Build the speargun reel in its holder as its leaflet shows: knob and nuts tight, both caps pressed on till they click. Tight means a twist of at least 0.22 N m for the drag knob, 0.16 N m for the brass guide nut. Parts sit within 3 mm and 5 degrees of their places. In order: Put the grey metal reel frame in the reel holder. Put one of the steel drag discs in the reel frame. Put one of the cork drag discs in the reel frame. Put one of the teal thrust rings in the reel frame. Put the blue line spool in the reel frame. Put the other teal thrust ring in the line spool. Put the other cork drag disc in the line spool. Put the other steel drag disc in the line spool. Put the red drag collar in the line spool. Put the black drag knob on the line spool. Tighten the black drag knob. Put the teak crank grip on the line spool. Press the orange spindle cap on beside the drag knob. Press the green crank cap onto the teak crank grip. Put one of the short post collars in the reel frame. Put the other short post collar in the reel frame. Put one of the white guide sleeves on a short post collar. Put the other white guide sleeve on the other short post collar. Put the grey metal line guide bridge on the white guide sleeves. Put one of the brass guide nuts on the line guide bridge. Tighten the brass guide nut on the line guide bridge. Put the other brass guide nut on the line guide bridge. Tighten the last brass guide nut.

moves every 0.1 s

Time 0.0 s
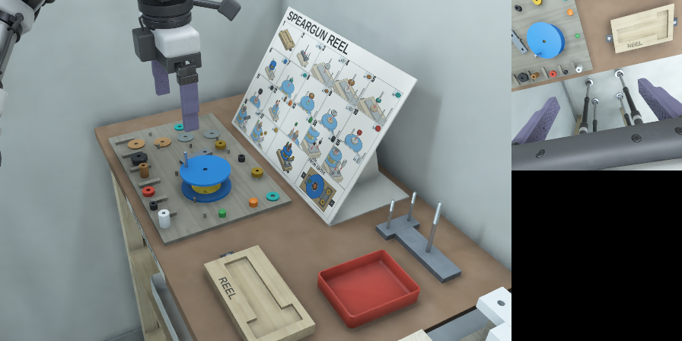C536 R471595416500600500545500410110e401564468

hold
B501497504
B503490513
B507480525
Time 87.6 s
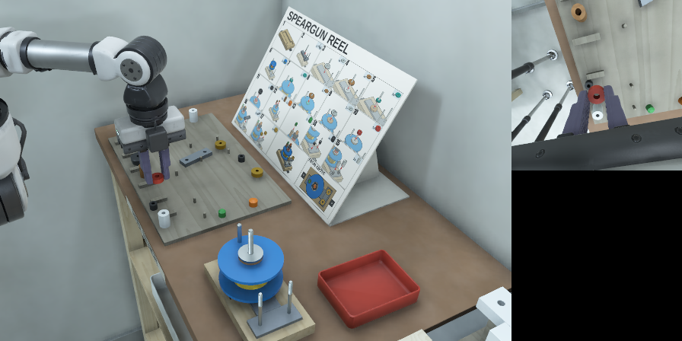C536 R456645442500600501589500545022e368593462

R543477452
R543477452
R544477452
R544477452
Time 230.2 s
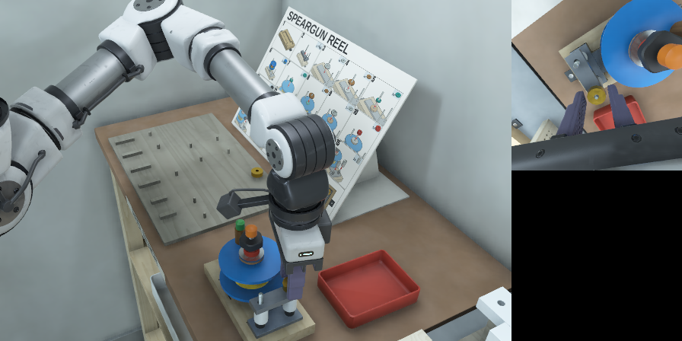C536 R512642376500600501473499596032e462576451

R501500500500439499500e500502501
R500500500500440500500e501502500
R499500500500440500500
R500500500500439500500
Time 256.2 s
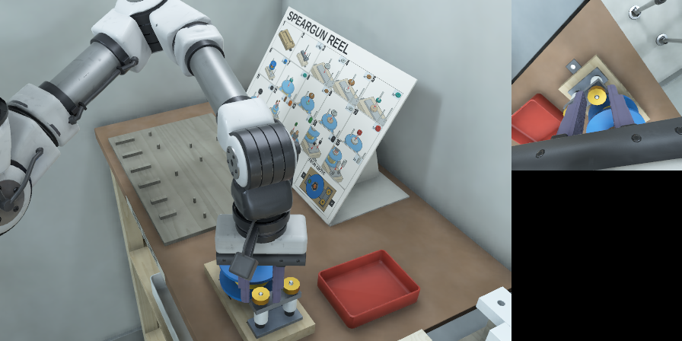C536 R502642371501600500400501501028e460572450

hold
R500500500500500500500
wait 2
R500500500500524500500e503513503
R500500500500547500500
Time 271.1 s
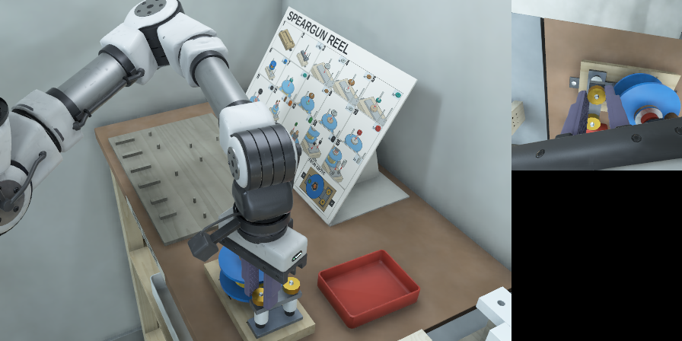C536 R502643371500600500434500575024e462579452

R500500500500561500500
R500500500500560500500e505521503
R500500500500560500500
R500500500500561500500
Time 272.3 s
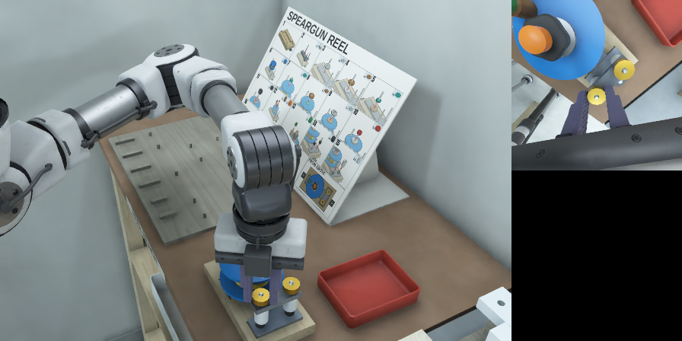C536 R502643371501600500597499476024e466598453

R500500500500561501500
R500500500500561500500
R500500500500561500500e501505500
R500500500500560500500e499494500
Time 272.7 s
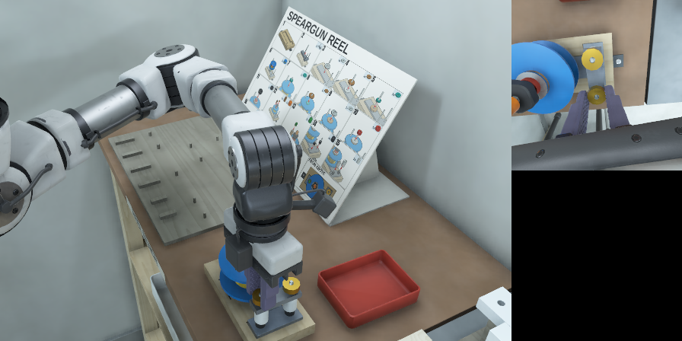C536 R502643371500600500547500412024e466598453

R500500499500560500500
R500500500500561500500
R500500500500561500500e500500500
R500500500500561500500e498492501
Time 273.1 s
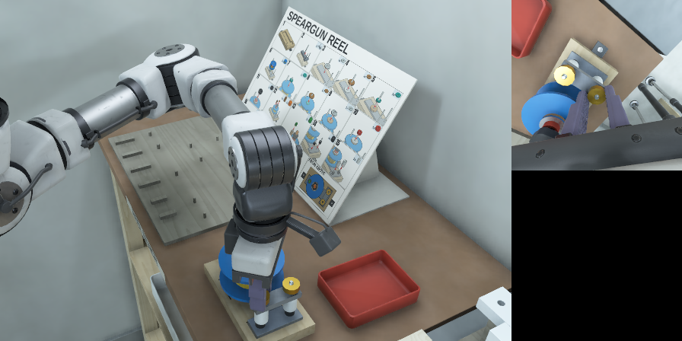C536 R502643371500600500475500403024e466598453

R500500500500557500500
R500500500500537500500
R500500500500515500500
R500500500500503500500
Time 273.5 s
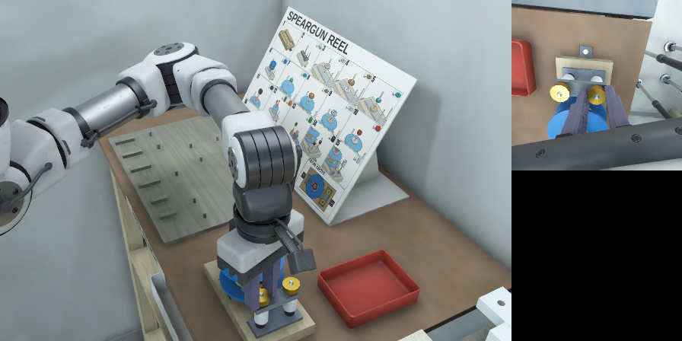C536 R502643371500600500429500430024e466598453

hold
hold
R500500500500500500514
R500500500500500500507
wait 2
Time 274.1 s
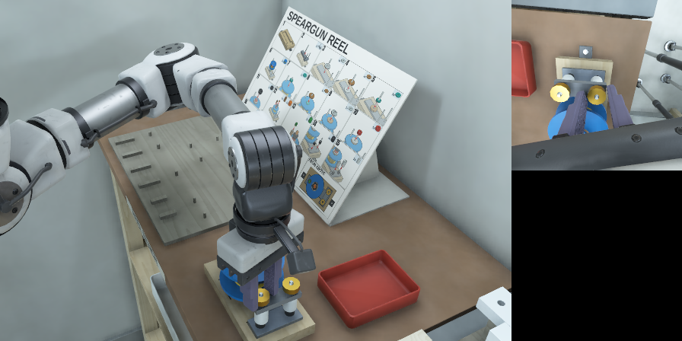C536 R502643371500600500428500430031e466598453

hold
hold
R500500500500487500500
R500500500500465500500
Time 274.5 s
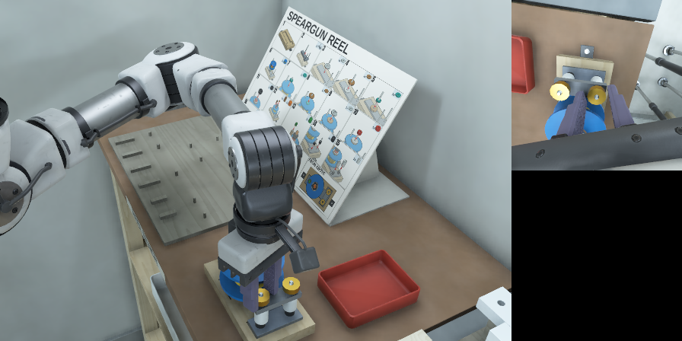C536 R502643371500600500437500422031e466597453

R500500500500447500500
R500500500500440500500
R500500500500439500500
R500500500500439500500
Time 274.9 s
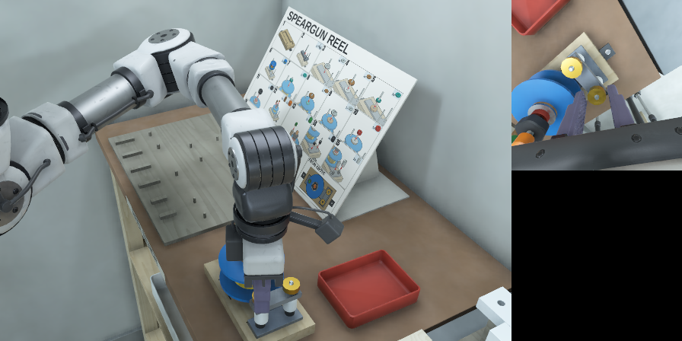C536 R502643371500600500504500400031e465592453

R500500500500440500500
R500500500500440500500
R500500500500439500500
R500500500500439500500
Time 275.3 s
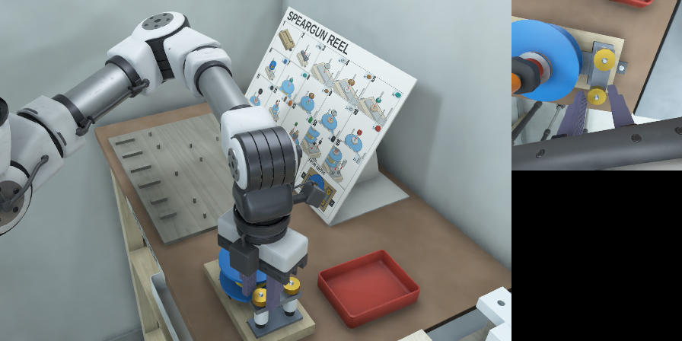C536 R502643371500600501583500445031e463585453

R500499500500439500500
R500499500500439500500
R500500500500439500500
R500500500500440500500e497492499
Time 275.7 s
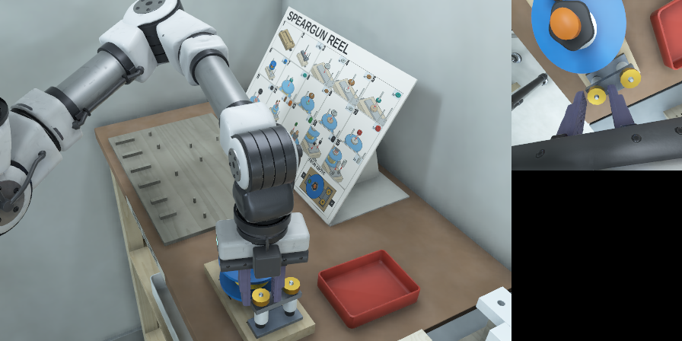C536 R502643371500600501597500526031e462577451

R500500500500440499500e498499501
R500500500500439499500
R500500500500439500500e500501501
R500500500500440500500
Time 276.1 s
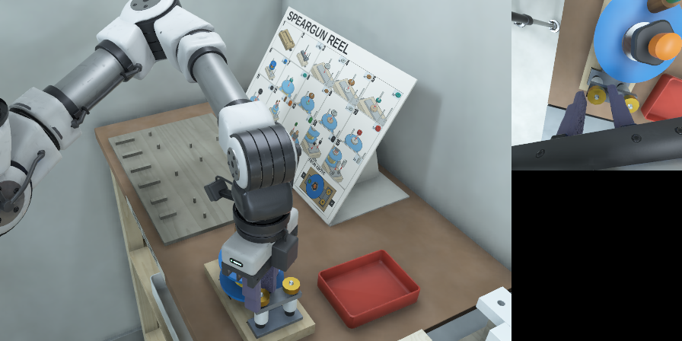C536 R502643371500600500545500590031e461576451

R500501500500440500500e502507502
R500500500500439500500e500502501
R500500500500439500500e499500501
R500500500500439500500e500500500
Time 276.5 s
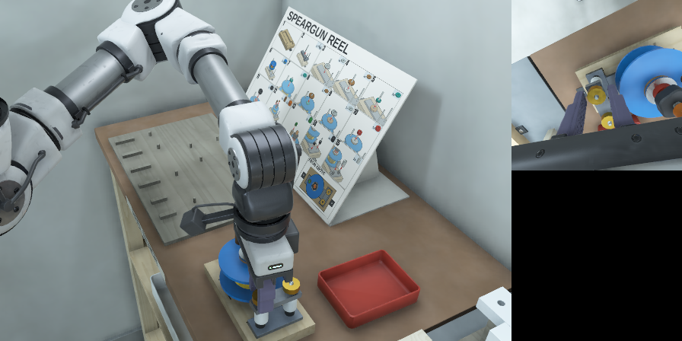C536 R502643371500600500463500593031e461576451

R500500500500440500500
R500500500500440500500e500501500
R500500500500439500500e500501500
R500500500500439500500
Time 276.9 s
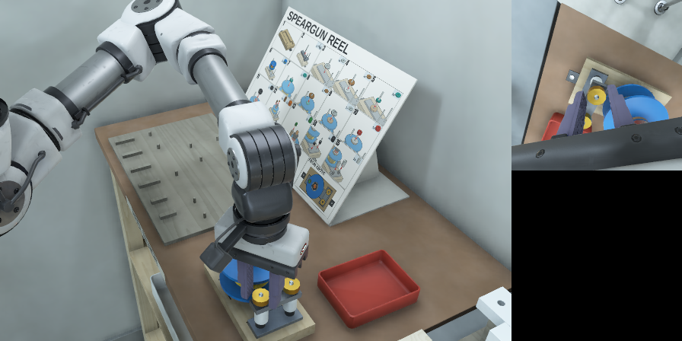C536 R502643371501600500406501534031e461577451

R500499500500452500469
R500500500500474500500
hold
R500500500
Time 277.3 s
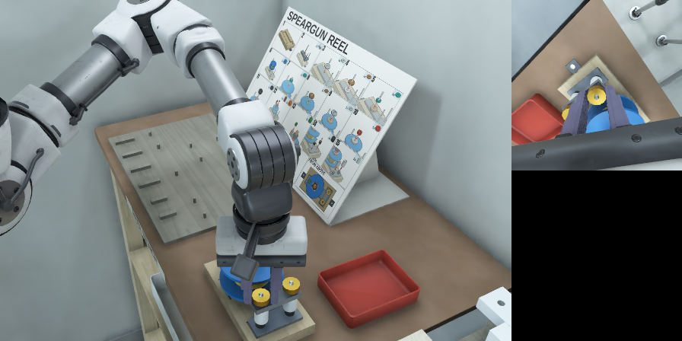C536 R502643371501600500400501501025e460573450

hold
hold
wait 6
R500499499500523500500e504511502
R500499499500545500500
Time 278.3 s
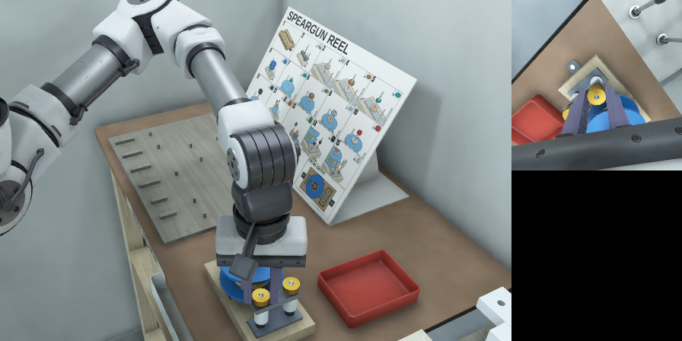C536 R502643371501600500401501511024e460574451

R500499499500557500500
R500499500500557500500
R500499500500557500500e505521503
R500499499500558500500
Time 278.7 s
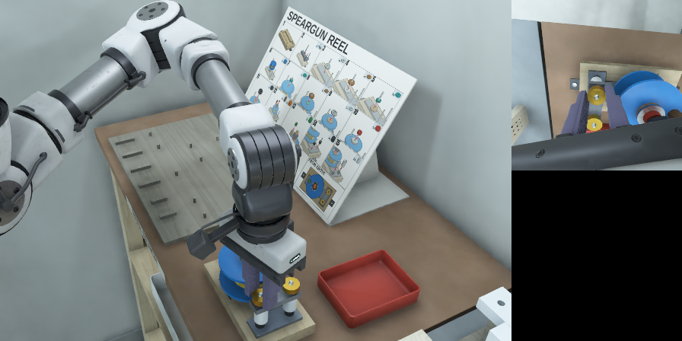C536 R502643371500600500438500578024e462582452

R500499499500558500500
R500499500500558500500
R500499500500557500500
R500499500500557500500
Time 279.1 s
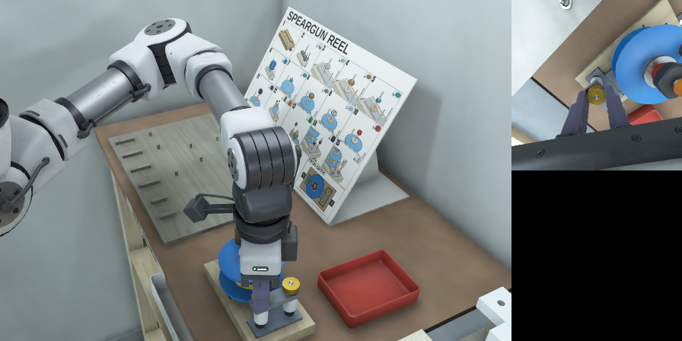C536 R502643371500600500513500599024e464588453

R500499499500558500500e504519502
R500499499500558500500
R500499499500558500500
R500499500500558500500
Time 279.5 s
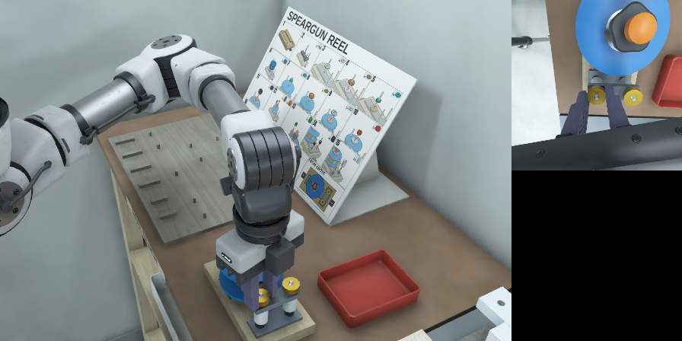C536 R502643371501600501580499559024e466595453

R500499500499558500500
R500499500500557500500
R500499500500557500500e500496499
R500499500500557500500
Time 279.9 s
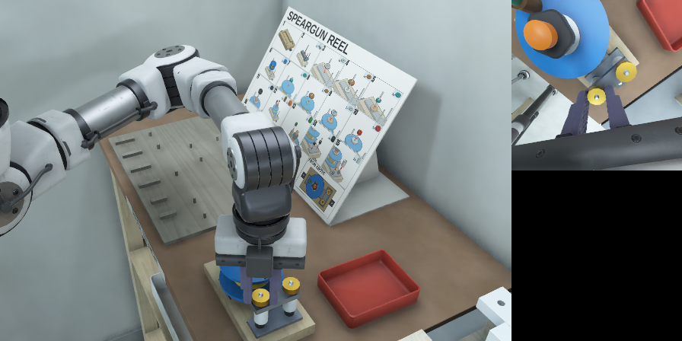C536 R502643371501600500599499483024e466598453

R500499500500558500500
R500499499500556500500
R500499499500547500500e499492500
R500499500500536500500e497487501
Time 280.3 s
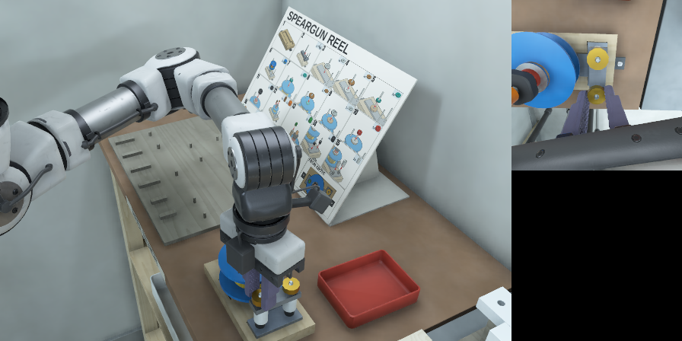C536 R502643371500600500561500421023e466598453

R501499500500530500500
R501499500500527500500
R501500500500518500500
hold
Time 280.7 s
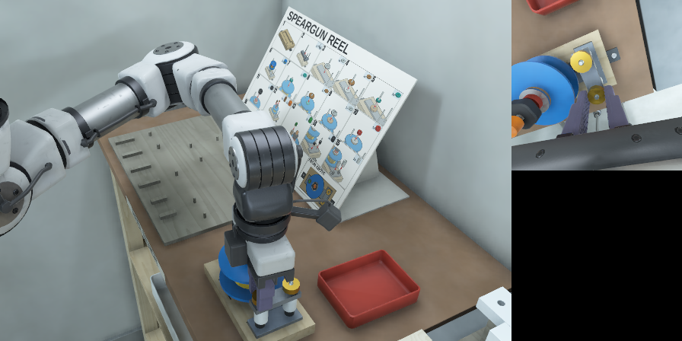C536 R502643371500600500530500404023e466597453

hold
hold
R500499499500508499500
R501499499500516499500
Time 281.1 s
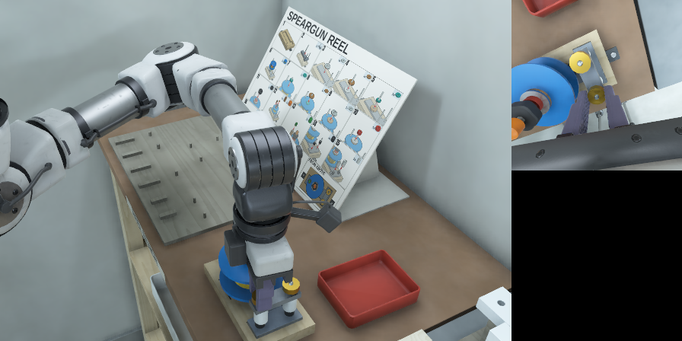C536 R502643371500600500525500403023e466597453

R501499499500520500500
R501499499500519500500
R500500499499513500500
hold
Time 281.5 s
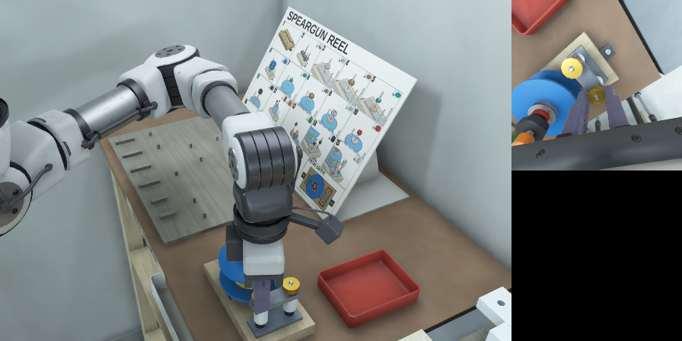C536 R502643371500600500502500400023e466599453

hold
R500500499500501500500
hold
R500500499500501500515
R500500499500500500508
hold
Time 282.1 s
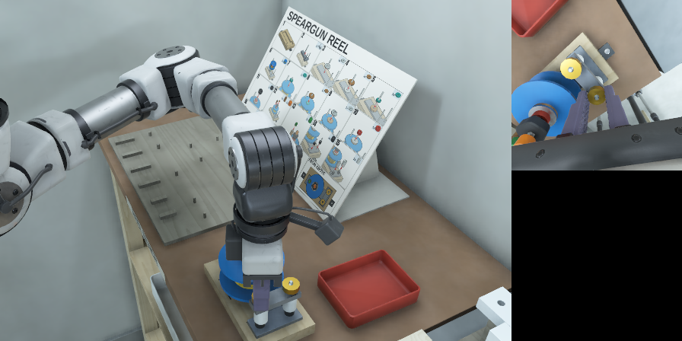C536 R502643371500600500501500400023e466599453

hold
hold
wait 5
R500500501
hold
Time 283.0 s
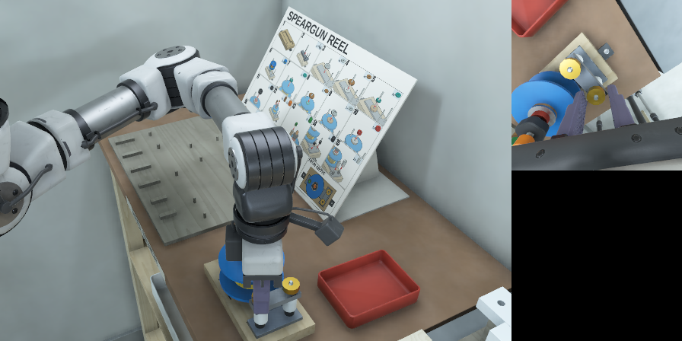C536 R502643371500600500501500400031e466599453

hold
hold
R500485500e499486499
R500468500e495466499
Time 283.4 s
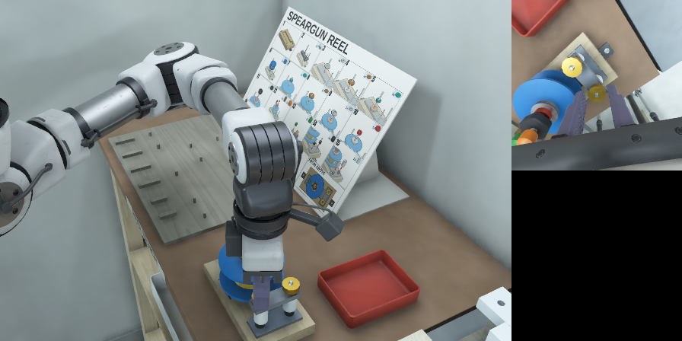C536 R502639371500600500501500400031e466597453

R500451500e494458497
R500446500e495462495
R500452500e494465494
R500464500e491466495
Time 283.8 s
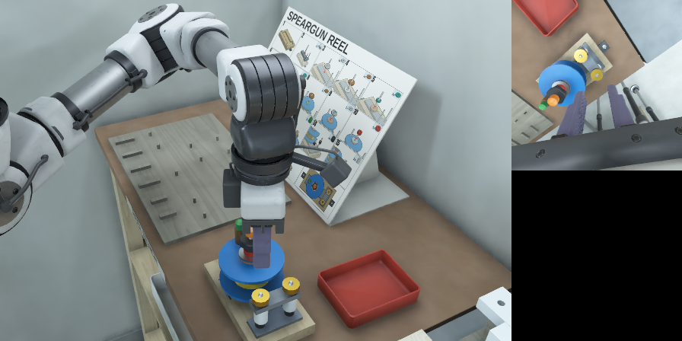C536 R502620371500600500501500400031e464581451

R500481500e493478497
R500493500e497492499
Re499499500
hold
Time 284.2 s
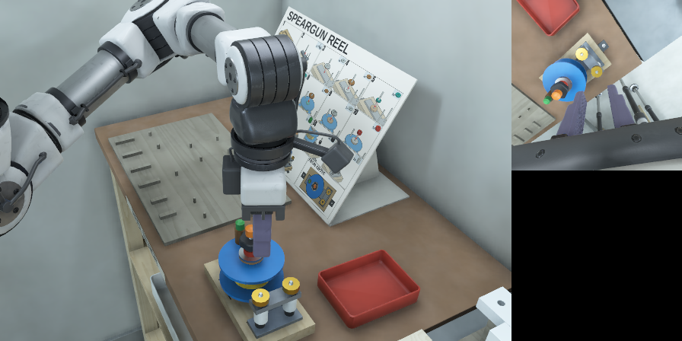C536 R502617371500600500501500400031e462576450

hold
hold
hold
hold
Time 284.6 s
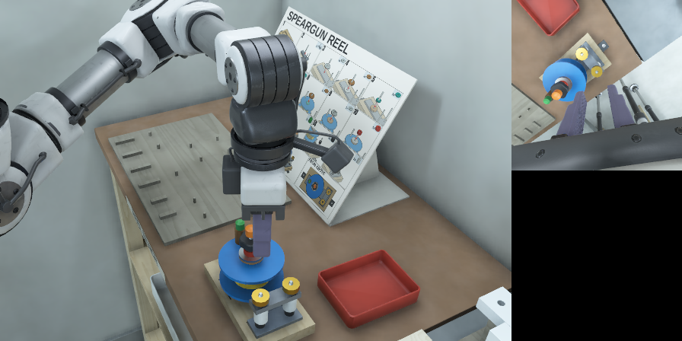C536 R502617371500600500501500400031e462576450

hold
hold
hold
hold
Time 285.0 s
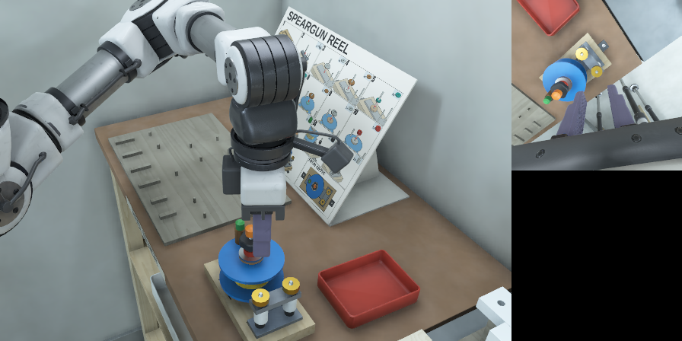C536 R501617371500600500501500400031e462576450

done
